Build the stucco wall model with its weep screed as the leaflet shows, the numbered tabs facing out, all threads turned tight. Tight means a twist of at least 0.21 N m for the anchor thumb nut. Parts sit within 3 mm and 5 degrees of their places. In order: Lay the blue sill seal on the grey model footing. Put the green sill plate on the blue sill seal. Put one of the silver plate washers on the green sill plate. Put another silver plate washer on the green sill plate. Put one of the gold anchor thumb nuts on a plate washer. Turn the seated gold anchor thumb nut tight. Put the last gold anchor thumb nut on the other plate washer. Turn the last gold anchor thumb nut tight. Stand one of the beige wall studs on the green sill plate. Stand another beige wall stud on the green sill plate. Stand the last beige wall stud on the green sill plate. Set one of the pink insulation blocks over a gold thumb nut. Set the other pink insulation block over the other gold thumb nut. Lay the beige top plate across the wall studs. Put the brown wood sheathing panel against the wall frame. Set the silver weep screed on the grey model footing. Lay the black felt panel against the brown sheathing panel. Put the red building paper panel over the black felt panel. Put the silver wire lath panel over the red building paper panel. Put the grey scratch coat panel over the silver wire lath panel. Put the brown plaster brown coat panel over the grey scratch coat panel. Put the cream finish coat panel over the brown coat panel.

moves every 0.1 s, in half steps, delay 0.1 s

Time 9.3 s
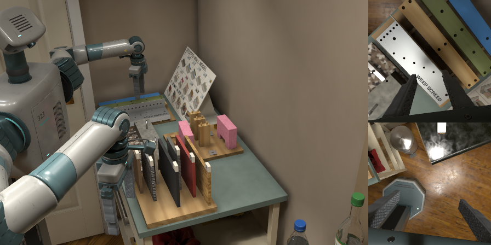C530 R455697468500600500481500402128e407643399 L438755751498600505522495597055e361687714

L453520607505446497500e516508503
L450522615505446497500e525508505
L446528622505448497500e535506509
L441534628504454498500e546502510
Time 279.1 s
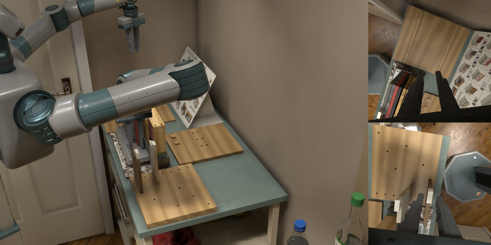C530 R449731597500600500405500469027e499635534 L436698755500600500568500573026e357645724

hold
hold
R497500500
R499500502
hold
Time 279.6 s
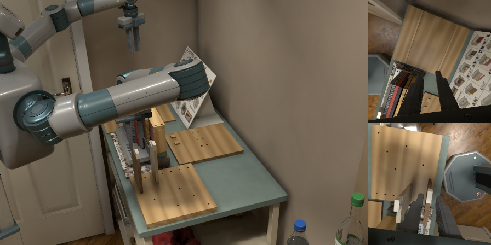C530 R449731597500600500405500469027e499635534 L436698755500600500568500573026e357645724

hold
hold
R497508497
R497518497
R497534497
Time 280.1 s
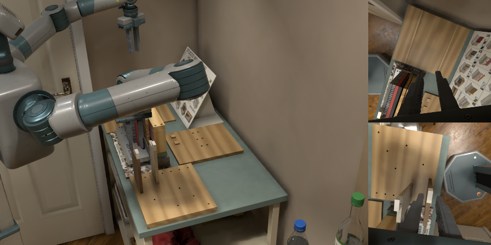C530 R449732597500600500405500469027e499635535 L436698755500600500568500573026e357645724

R498544499e508528512
R498544499
R498538499
R498524499
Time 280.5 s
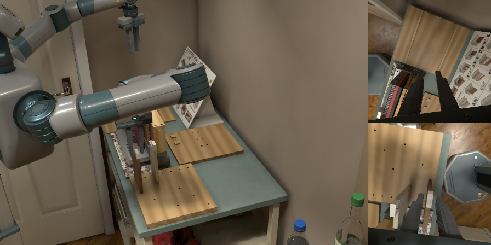C530 R449738597500600500405500470027e500639536 L436698755500600500568500573026e357645724

hold
hold
hold
R498498499501500498474
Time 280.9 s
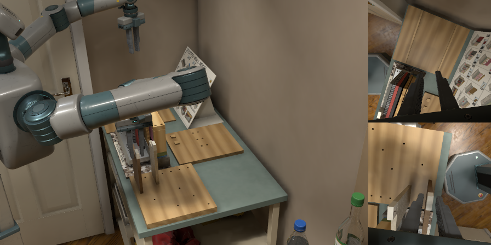C530 R449741597500600500405500469027e500641537 L436698755500600500568500573026e357645724

hold
hold
hold
R500496497
R500482497
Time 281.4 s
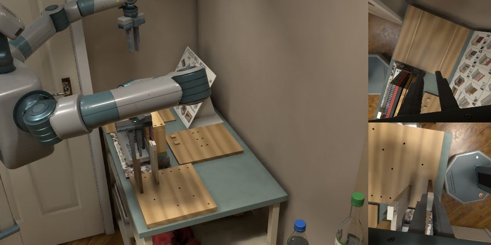C530 R449741597500600500405500469012e500641538 L436698755500600500568500573026e357645724

R498464499
R497448500
R494442508
R483442530e487458528
